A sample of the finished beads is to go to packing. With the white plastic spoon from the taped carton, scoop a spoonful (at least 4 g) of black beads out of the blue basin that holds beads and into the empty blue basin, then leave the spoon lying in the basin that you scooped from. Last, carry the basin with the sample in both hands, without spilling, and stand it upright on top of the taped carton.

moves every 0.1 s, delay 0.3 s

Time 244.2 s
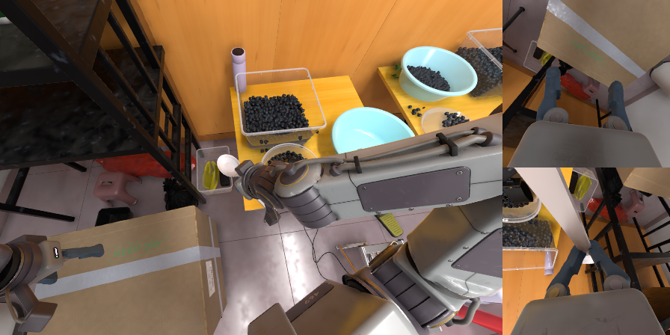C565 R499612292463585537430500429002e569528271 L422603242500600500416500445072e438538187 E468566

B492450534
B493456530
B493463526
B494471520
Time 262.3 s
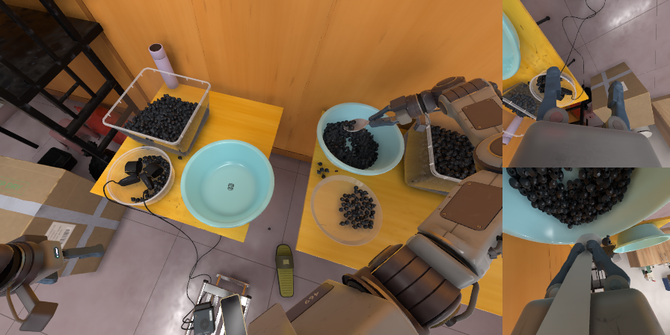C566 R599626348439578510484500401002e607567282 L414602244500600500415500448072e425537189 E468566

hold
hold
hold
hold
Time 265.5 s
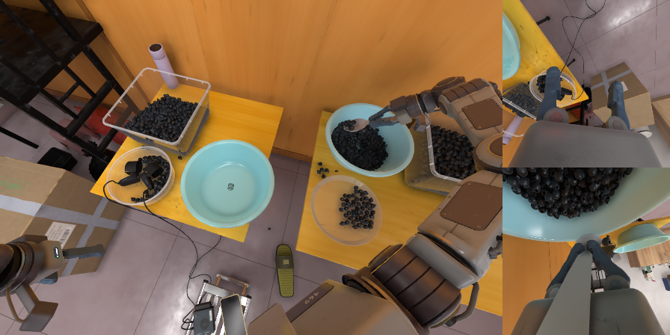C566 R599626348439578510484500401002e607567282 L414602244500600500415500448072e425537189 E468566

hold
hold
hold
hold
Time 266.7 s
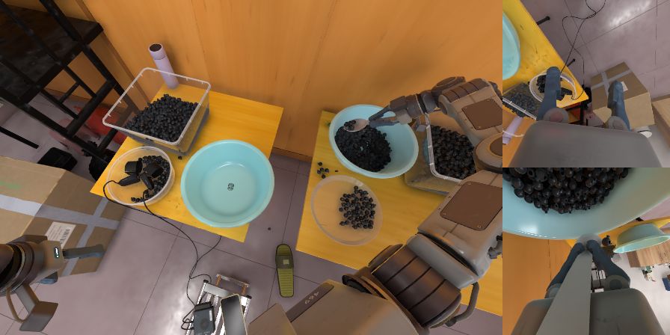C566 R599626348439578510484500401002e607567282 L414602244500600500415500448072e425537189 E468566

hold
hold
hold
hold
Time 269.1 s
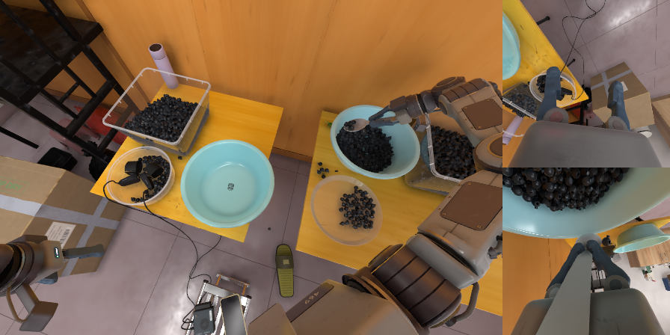C566 R599626348439578510484500401002e607567282 L414602244500600500415500448072e425537189 E468566

hold
hold
hold
hold
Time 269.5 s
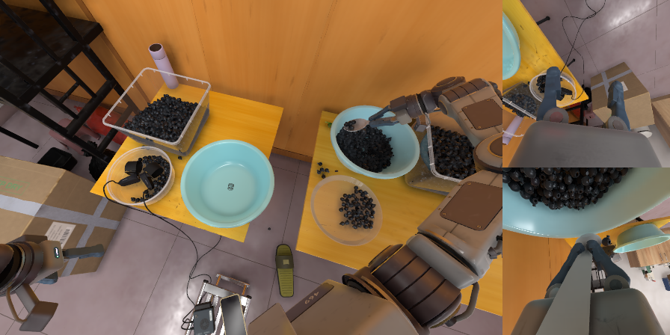C566 R599626348439578510484500401002e607567282 L414602244500600500415500448072e425537189 E468566

hold
hold
hold
hold
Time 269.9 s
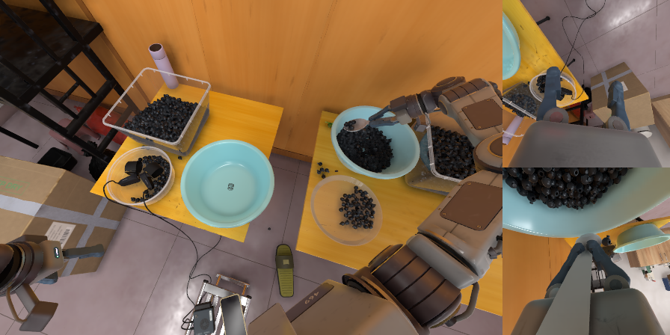C566 R599626348439578510484500401002e607567282 L414602244500600500415500448072e425537189 E468566

hold
hold
hold
hold
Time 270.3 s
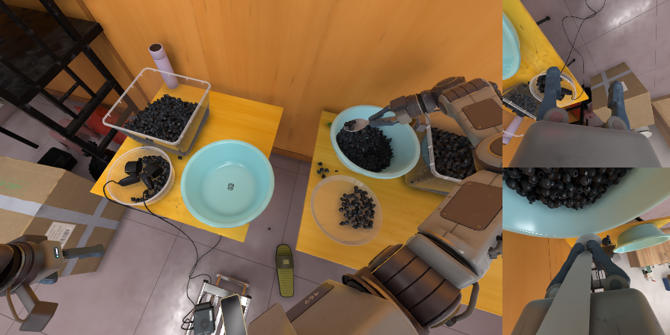C566 R599626348439578510484500401002e607567282 L414602244500600500415500448072e425537189 E468566

hold
hold
hold
hold
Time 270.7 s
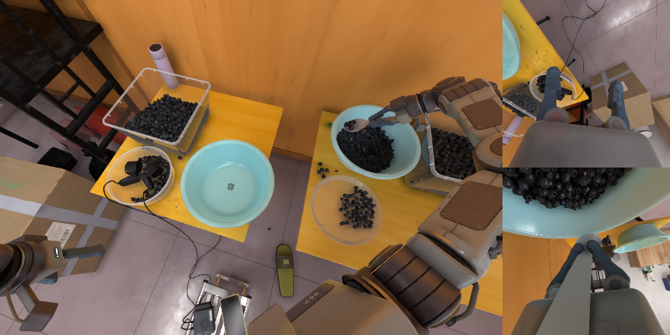C566 R599626348439578510484500401002e607567282 L414602244500600500415500448072e425537189 E468566

hold
hold
hold
hold
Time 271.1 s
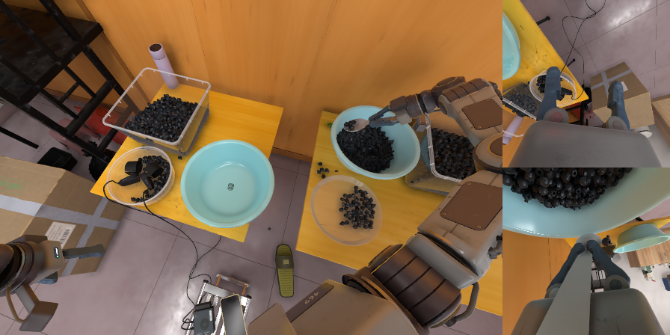C566 R599626348439578510484500401002e607567282 L414602244500600500415500448072e425537189 E468566

hold
hold
hold
hold
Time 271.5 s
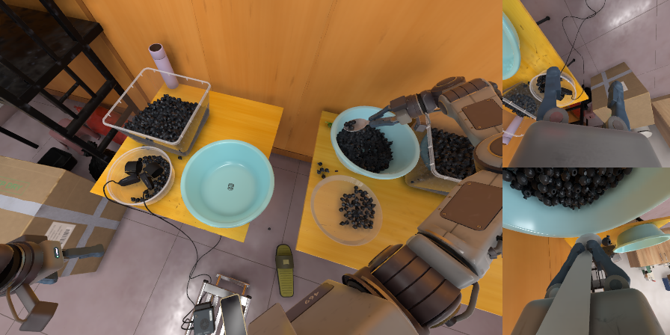C566 R599626348439578510484500401002e607567282 L414602244500600500415500448072e425537189 E468566

hold
hold
hold
hold
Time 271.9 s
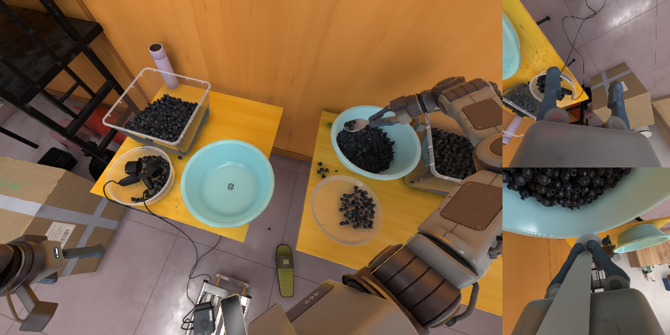C566 R599626348439578510484500401002e607567282 L414602244500600500415500448072e425537189 E468566

hold
hold
hold
hold
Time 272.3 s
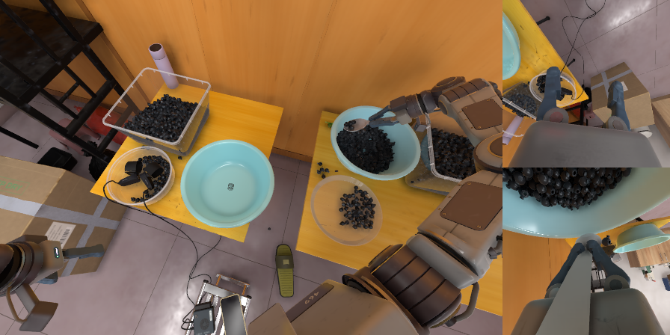C566 R599626348439578510484500401002e607567282 L414602244500600500415500448072e425537189 E468566

hold
hold
hold
hold
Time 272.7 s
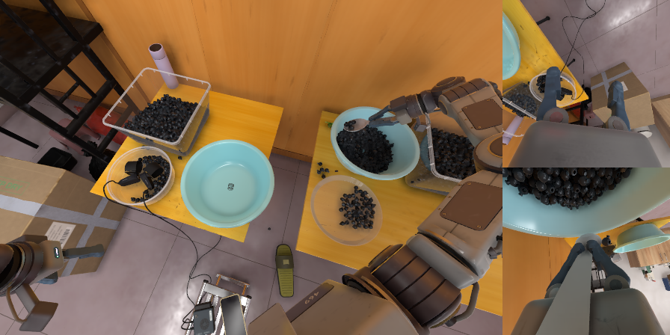C566 R599626348439578510484500401002e607567282 L414602244500600500415500448072e425537189 E468566

hold
hold
hold
hold
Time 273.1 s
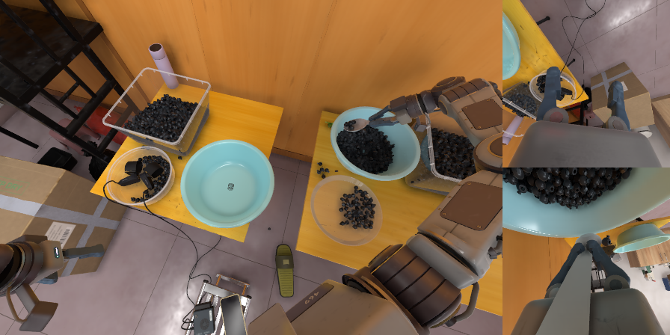C566 R599626348439578510484500401002e607567282 L414602244500600500415500448072e425537189 E468566

hold
hold
hold
hold
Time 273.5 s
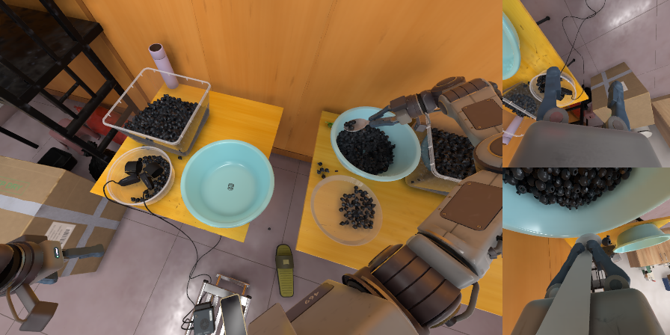C566 R599626348439578510484500401002e607567282 L414602244500600500415500448072e425537189 E468566

hold
hold
hold
hold
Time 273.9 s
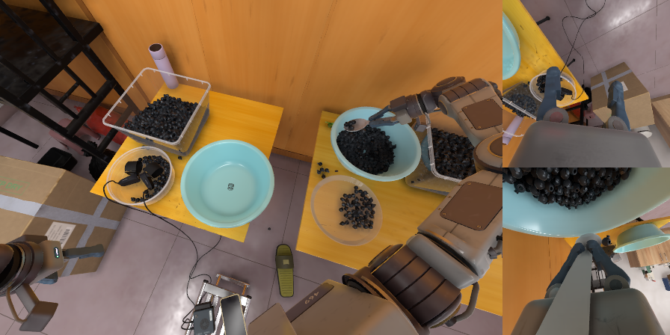C566 R599626348439578510484500401002e607567282 L414602244500600500415500448072e425537189 E468566

hold
hold
hold
hold
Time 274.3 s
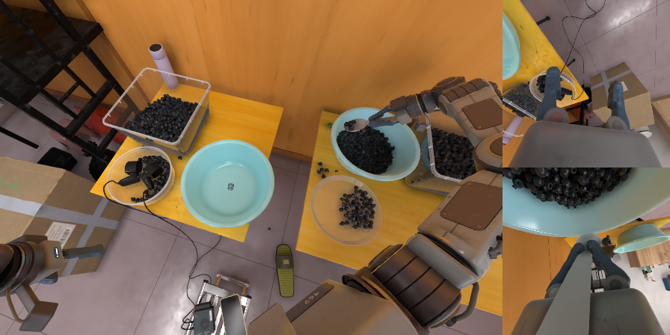C566 R599626348439578510484500401002e607567282 L414602244500600500415500448072e425537189 E468566

hold
hold
hold
hold
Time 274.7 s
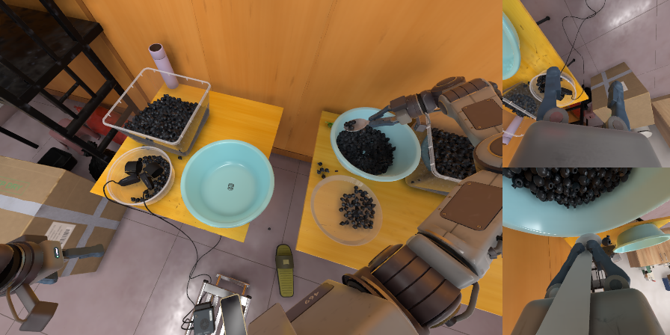C566 R599626348439578510484500401002e607567282 L414602244500600500415500448072e425537189 E468566

hold
hold
hold
hold
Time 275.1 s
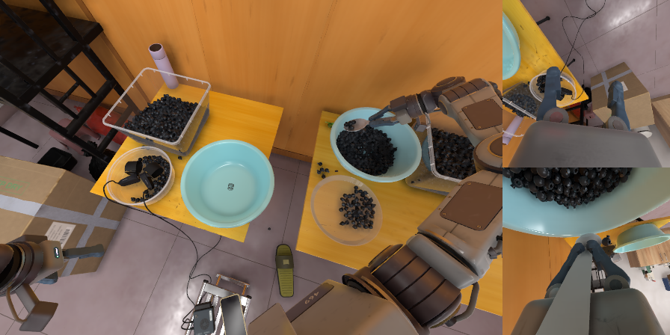C566 R599626348439578510484500401002e607567282 L414602244500600500415500448072e425537189 E468566

hold
hold
hold
hold
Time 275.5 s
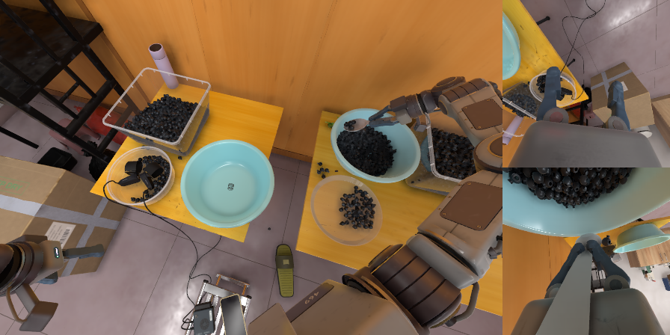C566 R599626348439578510484500401002e607567282 L414602244500600500415500448072e425537189 E468566

hold
hold
hold
hold
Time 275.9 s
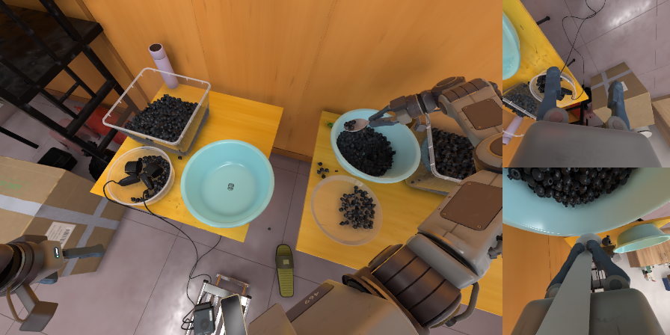C566 R599626348439578510484500401002e607567282 L414602244500600500415500448072e425537189 E468566

hold
hold
hold
hold
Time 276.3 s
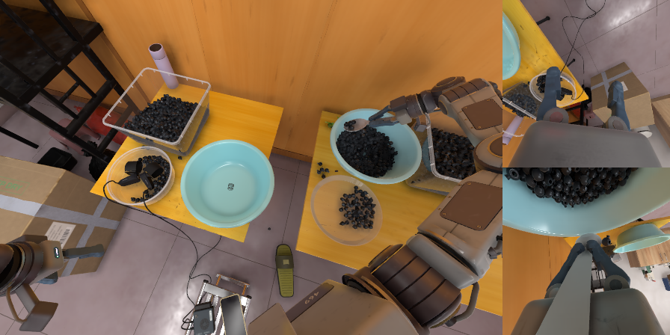C566 R599626348439578510484500401002e607567282 L414602244500600500415500448072e425537189 E468566

hold
hold
hold
hold
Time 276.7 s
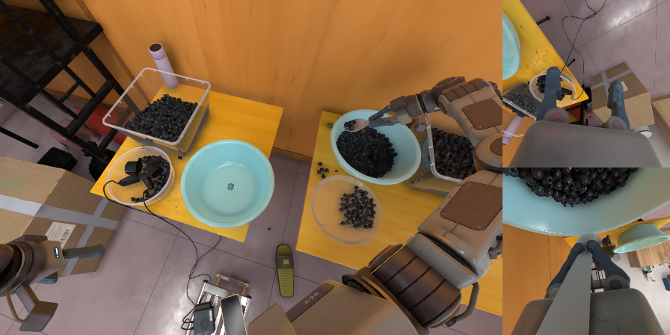C566 R599626348439578510484500401002e607567282 L414602244500600500415500448072e425537189 E468566

hold
hold
hold
hold
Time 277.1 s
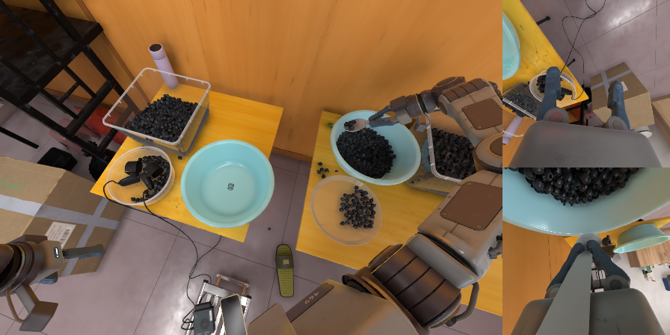C566 R599626348439578510484500401002e607567282 L414602244500600500415500448072e425537189 E468566

hold
hold
hold
R492500499500503500500
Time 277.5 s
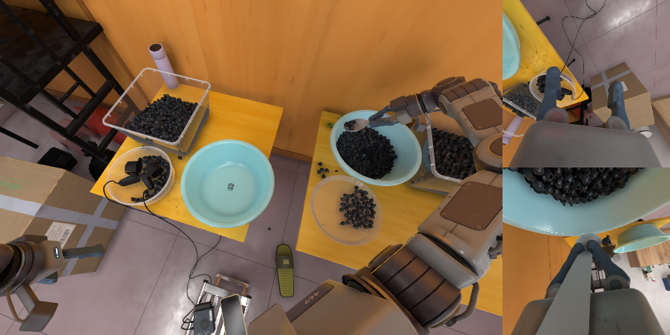C566 R599626348439578510484500401002e607567282 L414602244500600500415500448072e425537189 E468566

R484500498500505500500
R477499498500507500500e507495490
R475499500501508500500e508507494
R474499498500508500500e509521498
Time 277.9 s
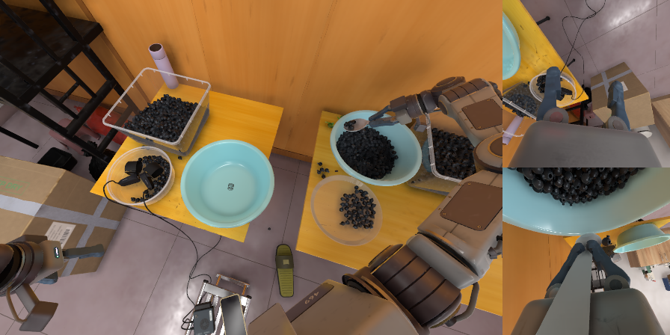C566 R598627348439578511483500401002e608566281 L414603244500600500415500448072e425537189 E468566

R474499495499507500500e510530500
R472500492497507500500e511537500
R463500489497510500500
R453500489498514499500
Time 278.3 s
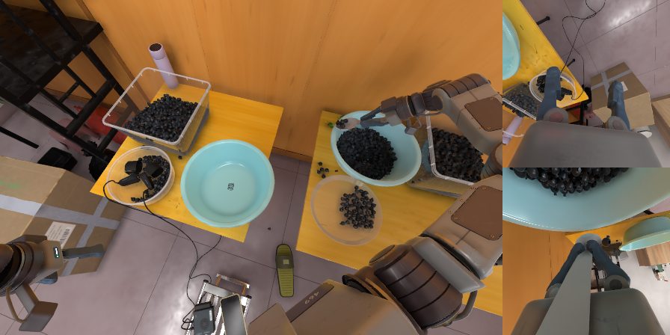C566 R589626348440578518474502404002e611570279 L414602244500600500415500448072e425537189 E468566

R444498489499517499500
R438496489500520499500e506531491
R435496488500522500500e504510495
R432497486500523501500e501492500
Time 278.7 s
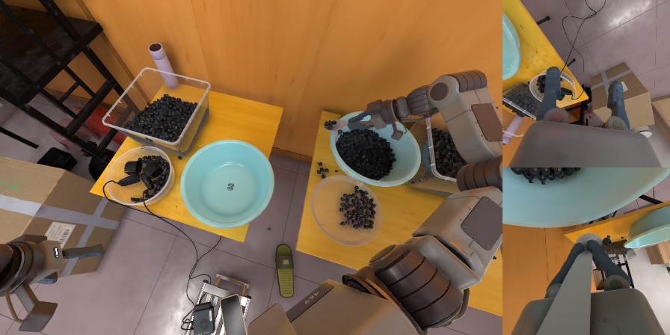C566 R577626345443579522462499407002e615586278 L414602244500600500415500448072e425537189 E468566

R431498482500522502500e494477508
R430498478500521502500e486465516
R431499474499521502500e475454523
R431500471498521502500
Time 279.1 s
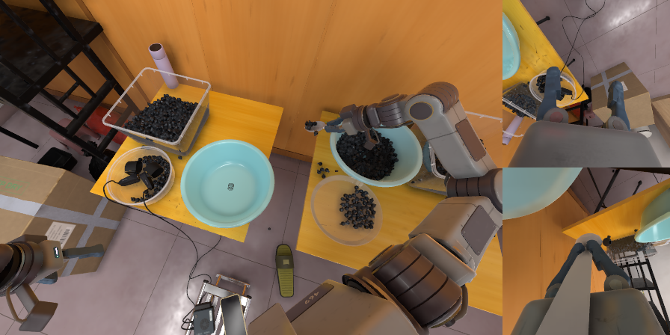C566 R556625342452580536441501419002e615586277 L414602244500600500415500448072e425537189 E468566

R433501467498521502500
R435501465498520501500
R437501461498520501500
R439501459498520501500
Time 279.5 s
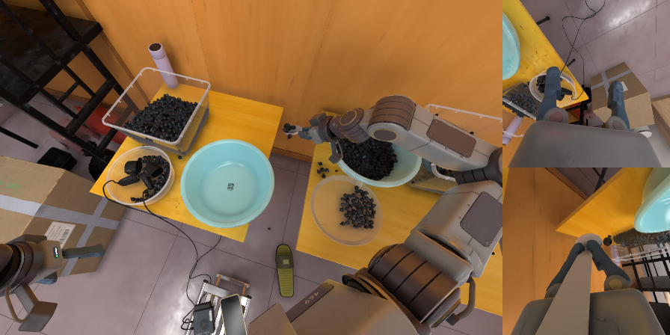C566 R541624334462580548422501437002e610569285 L420602245500600500414500448072e430537189 E468566

R441501456499520500500
R442501455499519500500
R443501455499519500500e397478484
R445501455498520500500e404484471
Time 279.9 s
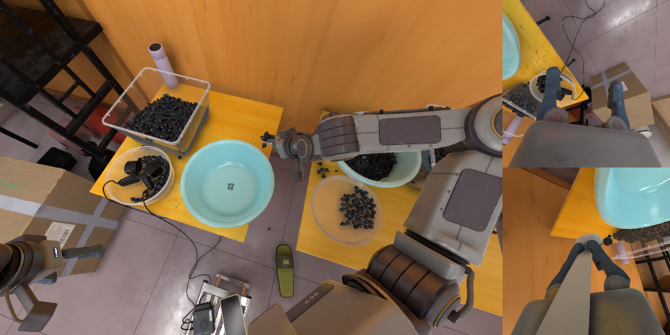C566 R521624322474580554410500456002e581550291 L420602245500600500414500448072e430537189 E468566

R448504456496519500500e416492465
R452508458493518499500e429495461
R460514465488514499500e449503472
R470519475483511498500
